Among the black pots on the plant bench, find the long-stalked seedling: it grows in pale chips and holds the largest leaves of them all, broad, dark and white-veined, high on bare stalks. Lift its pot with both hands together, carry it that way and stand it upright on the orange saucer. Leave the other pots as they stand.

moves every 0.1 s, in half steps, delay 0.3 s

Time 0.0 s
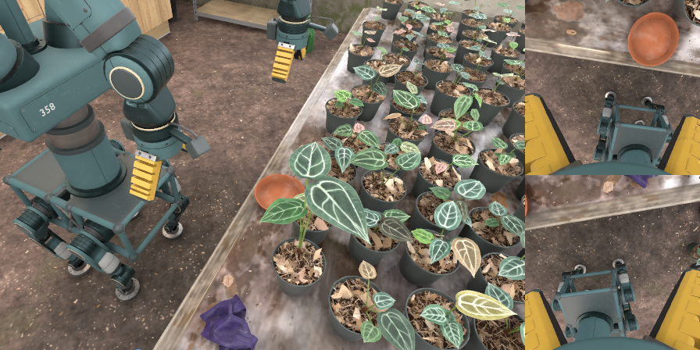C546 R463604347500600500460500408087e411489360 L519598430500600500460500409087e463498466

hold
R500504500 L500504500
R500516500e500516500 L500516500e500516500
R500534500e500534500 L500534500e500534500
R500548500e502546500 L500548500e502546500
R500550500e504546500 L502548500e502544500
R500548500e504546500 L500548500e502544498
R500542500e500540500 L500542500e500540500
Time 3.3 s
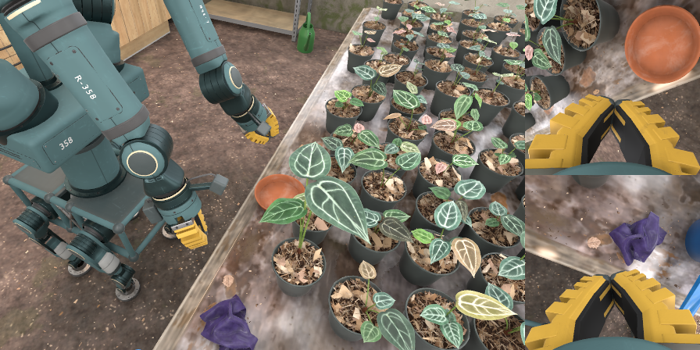C546 R475633333534592482518475405000e415517360 L507628403554581522423558475000e443520426

R532516473480458476500 L471524440496532480500e443534441
R532516475478458476500 L473528442492530481500
R530516473478458474500 L475528442488526481500
R530518475478458474500 L479532440484522481500
R530520475480460474500 L483532439480516480500
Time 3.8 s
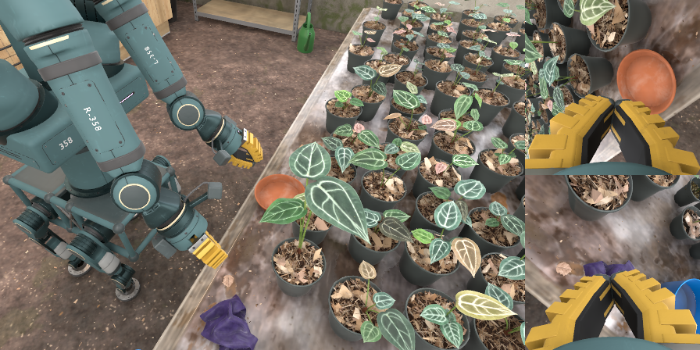C546 R483638326560578485545451425000e422524361 L498634387573569501431573502000e425527407

R530518477480460474500 L487536443476512478500
R528518478478460474500 L491536445474510478500e508562473
R524518480480466476500 L498534454476504480500
R521516484482472479500 L501530462478500482500
R517510489487478485500 L504524472481500486500
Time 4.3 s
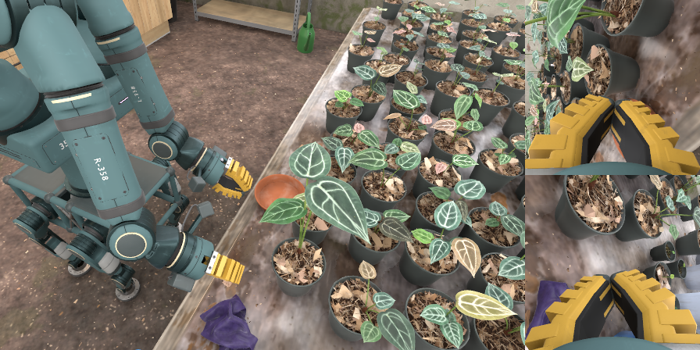C546 R492642319581559499553426458000e429539356 L493643371583552478447585498000e427537402

R511508491491482489500 L504520480485500489500
R506506496495490492500 L503510490491498493500
hold
hold
hold
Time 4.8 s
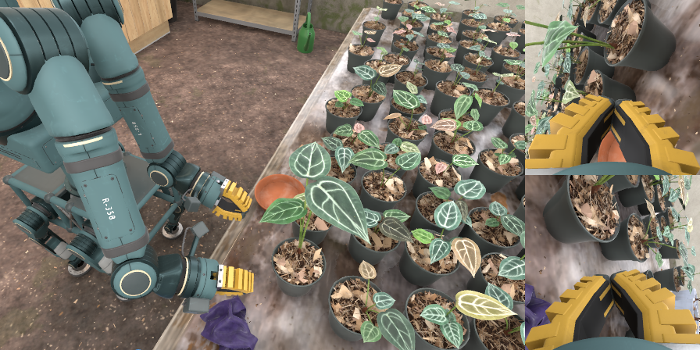C546 R496646316588547511548415480000e430551350 L494650363589535470459590483000e428552396

R508518503 L509514483500496500500
R521538508 L521526466500490500500
R541558509 L541542462500484500500
R559562505 L558548471500482500500
R568558500 L567550484500484502500
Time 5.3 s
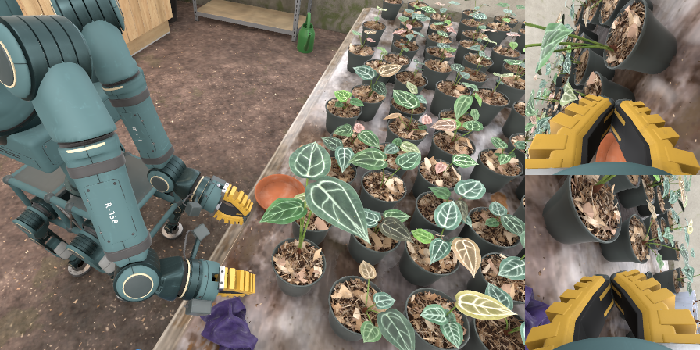C546 R498648316588546511548414480000e431553349 L495651360590534472460590482000e428555395

R568548500 L570544492500486502500
R560538501 L562538497500492500500
R552532504 L552530498
R539522505 L540522497
R527514506 L528514496
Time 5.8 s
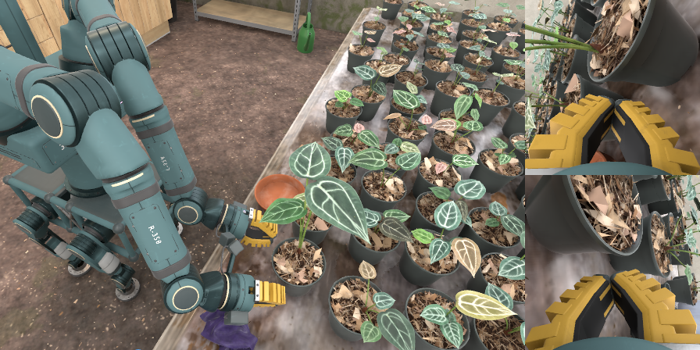C546 R514663317588546512548414480000e434573350 L512664354593535486463590476000e435574396

R515506507 L513508493
R503502510 L505502490
R499498510 L501500488
R501500510 L501498490
hold
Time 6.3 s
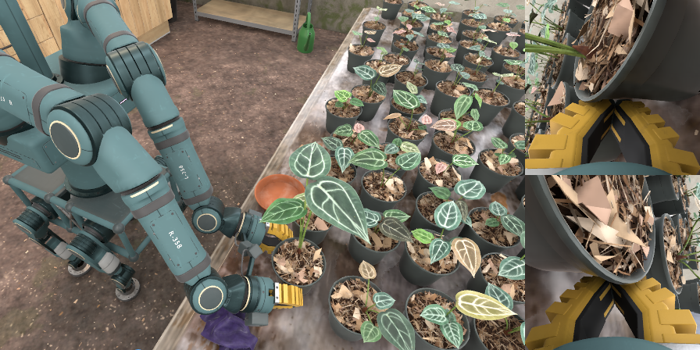C546 R522668319588546511548414480000e435584351 L520668353593535486463590476000e440585399

hold
R499486510 L497484492
R495468510 L493466493
R485450511 L481446494
R471444514e505426516 L468440497
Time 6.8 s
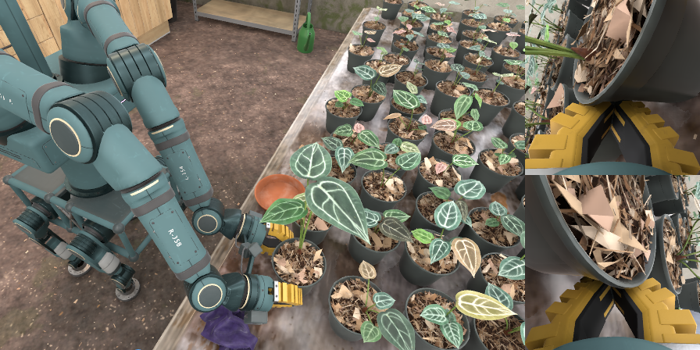C546 R521668319588546510548414480000e435583352 L520668353593535487463590476000e440586399

R457450516 L453446496
R449462516 L446458498
R453476516 L450472498
R463486515 L460482497
R479494514 L475490494
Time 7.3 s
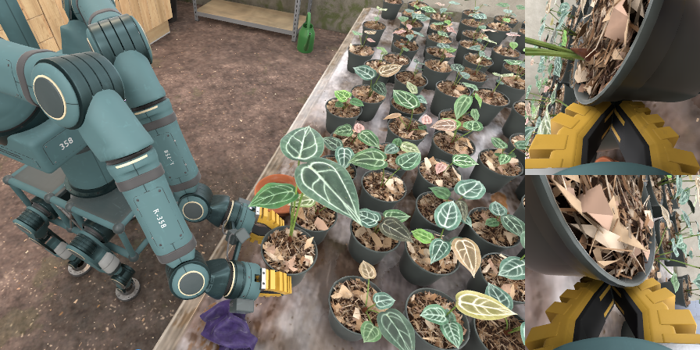C546 R513655320588546510548414480000e436568354 L512656354593535487463590476000e436571397

hold
hold
hold
R488500529 L485494511
R474498552 L471494533
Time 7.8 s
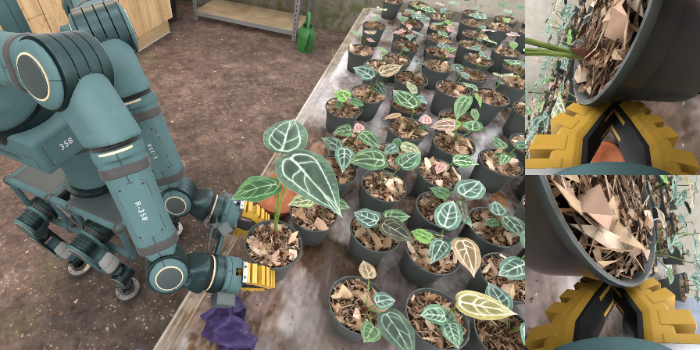C546 R507653321588546510548414480000e435560353 L505654355593535487463590476000e432565395

R464496577 L463492557
R464496595 L462492575
R471496605 L467492587e515460517
R479494610 L476490592e543464533
R489494609 L487490591e551470540
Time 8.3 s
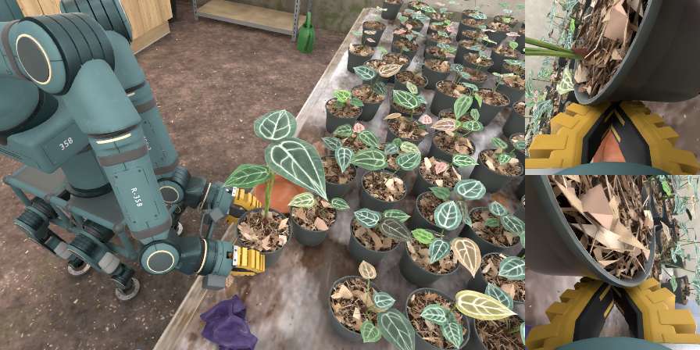C546 R501652332588546510547414480000e435555357 L499653365593535487463590476000e430560395

R497496609 L497492591e552476542
R509496608 L509494590e552484542
R521498611 L520496591e556492546
R535504603 L533500586e560502551
R546508595 L544504575e556506552
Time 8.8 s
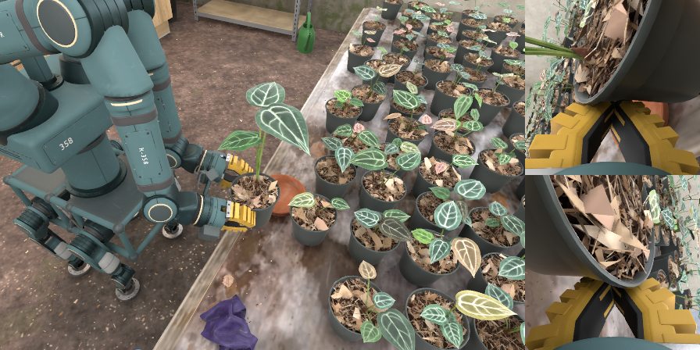C546 R497651358588546510547414480000e438548371 L495652392593535487463590476000e440551404

R550514574 L551512556e543516539
R553516554 L553516536
R545516530 L545514512
R534514519 L534512501
R517506513498498500500 L518506495
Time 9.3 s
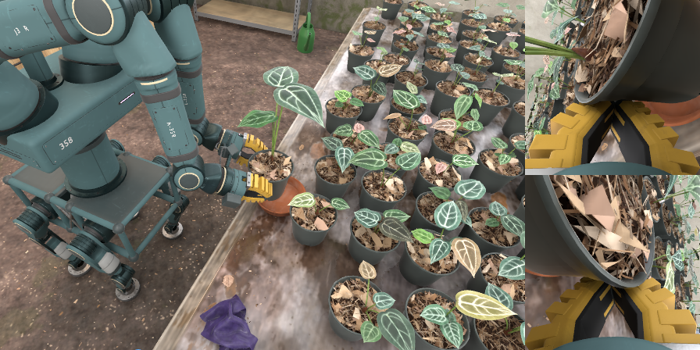C546 R508653380588546510548414480000e441550386 L506654413593535487463590476000e455552416

hold
R501500510
L499496490
R501502510 L501500490
R503516510 L503514492
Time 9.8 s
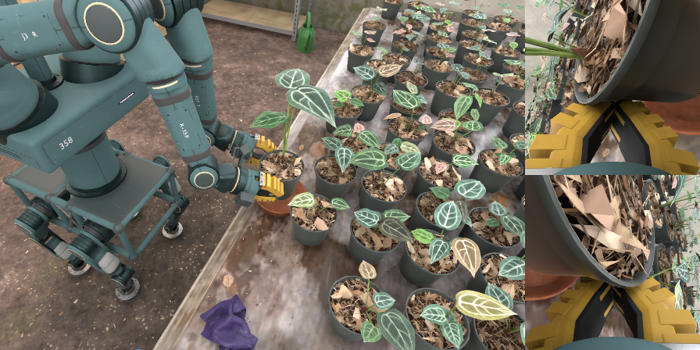C546 R514656382588547510548414480000e443554388 L512656415593535487463590476000e459555419

R507534509 L505532492
R507540509 L505538492
R503536510 L503534492
R501526510 L501522492
R501518508 L499516490
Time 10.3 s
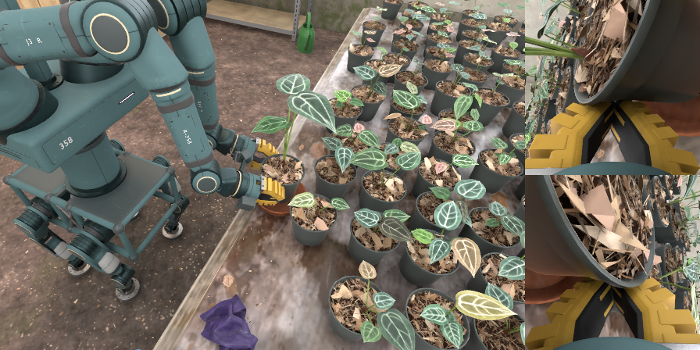C546 R515661382588547510548414481000e443558388 L513662415593535487463590476000e460559419

R501510508
L499502490
hold
hold
R498502502 L498502500
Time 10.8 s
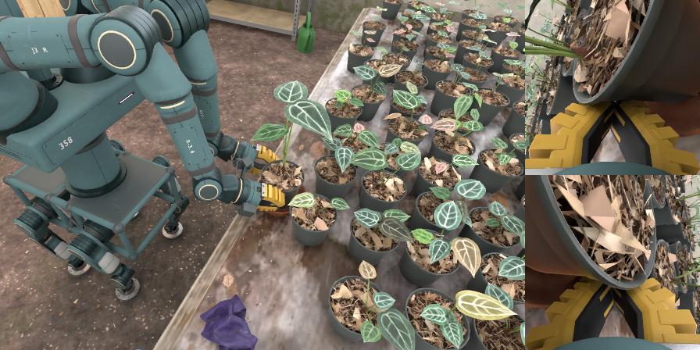C546 R515666382588546510547414480000e444564388 L513666415593534487463590476000e461565419

R494502495 L493500507
R481498490 L479496510
R465490487 L463490509e489490489
R443480491 L442482507e480482480
R429472494500500500540 L428472506500500500540
R425462492500500500540 L424462506500500500540
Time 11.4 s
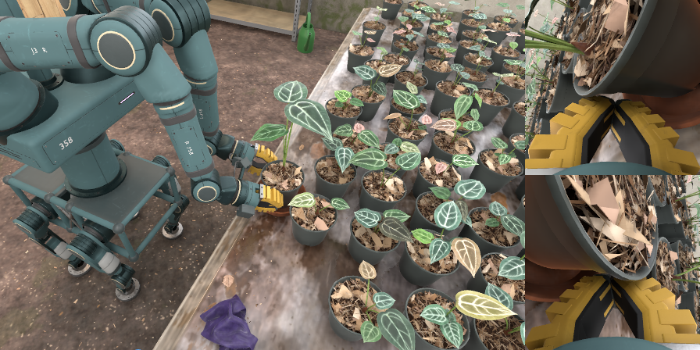C546 R514666381588547511548414481000e444564387 L511666416593535486463590476000e461565419

R425456488500500500540 L424456508500500500540
R433454488500500500540 L433454512500500500540
R445458489500500500540 L443458513500500498540
R457464488500498500540 L455464510500500498540
R465470489502498500528e488468495 L465470509500498500540
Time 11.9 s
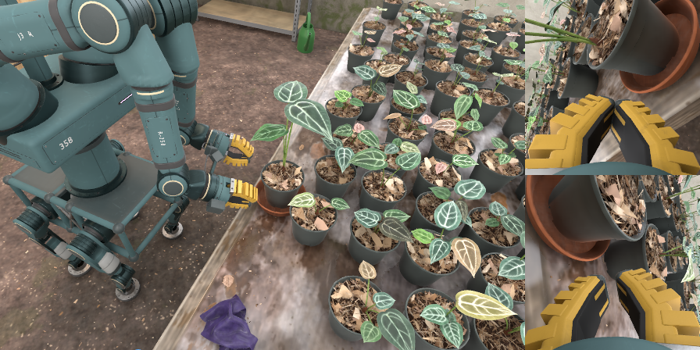C546 R495658378588547510548414481021e442552385 L493658418593535486462590476000e456557415

R479482494 L480484506500500500540
L496496502500500500540
L502500500500500500533
hold
hold
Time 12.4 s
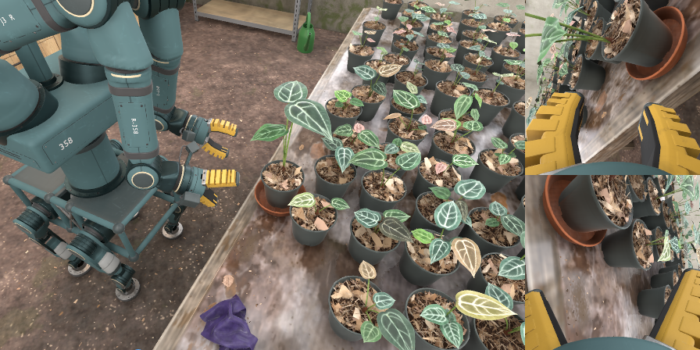C546 R484649376588547511548414481087e438542384 L481649421593535486463590476054e452550414

R500500500
hold
hold
hold
hold
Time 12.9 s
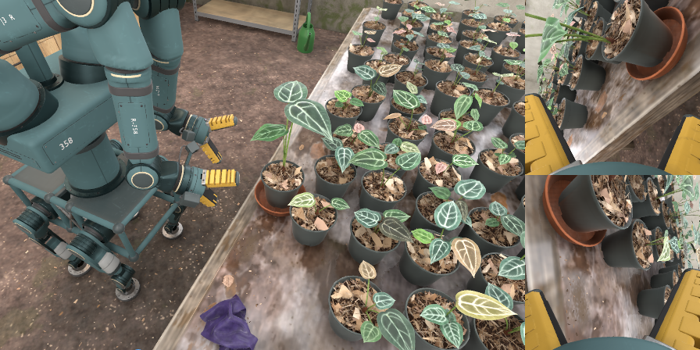C546 R484649376588547511548414481087e438542383 L481649421593535486463590476087e452550414

hold
hold
hold
hold
hold
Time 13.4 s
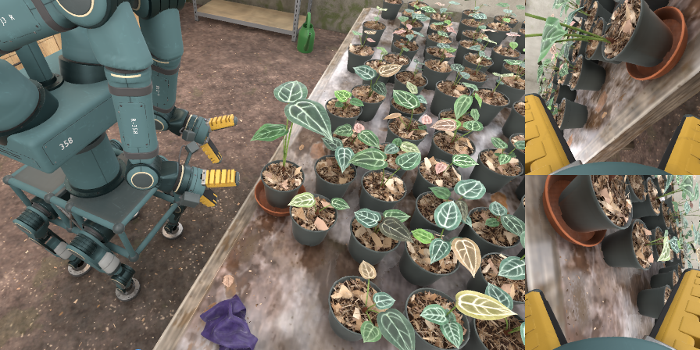C546 R484649376588547511548414481087e438542383 L481649421593535486463590476087e452550414

hold
hold
hold
hold
hold
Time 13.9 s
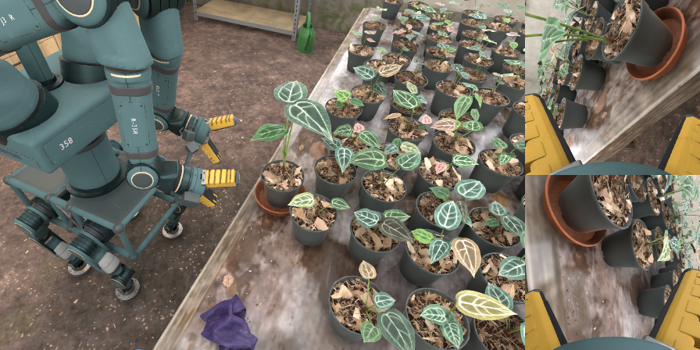C546 R484649376588547511548414481087e438542383 L481649421593535486463590476087e452550414

done
